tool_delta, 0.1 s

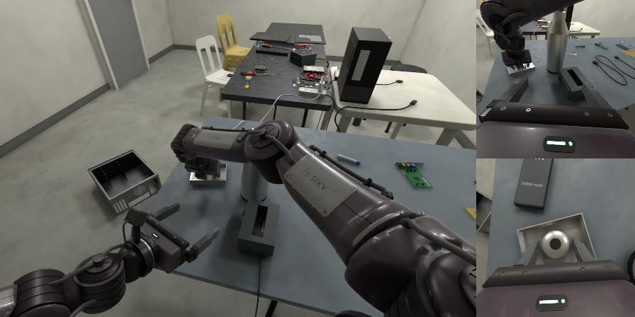R -109 612 634, 10 85 52, 98 0 -18, 65. L -101 452 311, 53 35 77, 82 0 -57, 110. Camera 631, 0 65 76, 100 0 0

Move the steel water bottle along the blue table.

R505500492500500500500 L500500500
